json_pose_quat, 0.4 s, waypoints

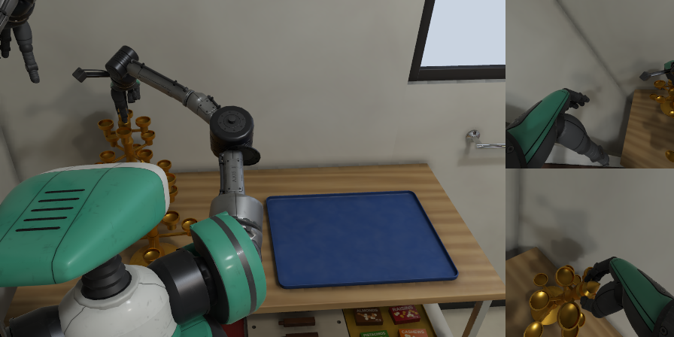R 694 -251 301, -1 0 -100, 97 -25 0, 26, tips 15 30 124, 24 71 125, 7 71 125, -9 41 57, -22 40 52. L 477 -5 587, 11 3 -99, -95 -28 -12, 96, tips 15 12 123, 21 -106 124, 4 -106 125, -13 -107 122, -28 -104 102. Base. Camera -484 89 967, 68 -44 -58, -54 -84 1
{"right": {"position": [0.694, -0.251, 0.301], "rotation": [0.000, -0.792, -0.610, 0.004], "gripper": 0.026, "thumb": [0.015, 0.030, 0.124], "index": [0.024, 0.071, 0.125], "middle": [0.007, 0.071, 0.125], "ring": [-0.009, 0.041, 0.057], "little": [-0.022, 0.040, 0.052]}, "left": {"position": [0.477, -0.005, 0.587], "rotation": [0.047, -0.800, 0.597, -0.035], "gripper": 0.096, "thumb": [0.015, 0.012, 0.123], "index": [0.021, -0.106, 0.124], "middle": [0.004, -0.106, 0.125], "ring": [-0.013, -0.107, 0.122], "little": [-0.028, -0.104, 0.102]}, "base": [0.000, 0.000, 0.000]}

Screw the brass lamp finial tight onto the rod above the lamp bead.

{"right": {"position": [0.695, -0.252, 0.301], "rotation": [-0.002, -0.528, -0.850, -0.002], "gripper": 0.008, "thumb": [0.016, 0.038, 0.122], "index": [0.023, 0.067, 0.124], "middle": [0.006, 0.067, 0.125], "ring": [-0.010, 0.040, 0.064], "little": [-0.021, 0.039, 0.058]}, "left": {"position": [0.478, -0.004, 0.586]}}
